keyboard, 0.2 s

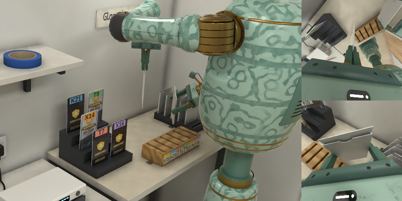R 173 710 1727, -82 57 9, -5 -22 97, 93. L 29 514 1600, 4 99 -11, 100 -3 5, 1. Base. Camera 875, 4 38 93, 99 -10 0

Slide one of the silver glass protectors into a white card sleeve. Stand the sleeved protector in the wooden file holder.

R> a26 s4 i2 q7 l1 x10 L> d21 r19 w15 i2 q8 l1 x1
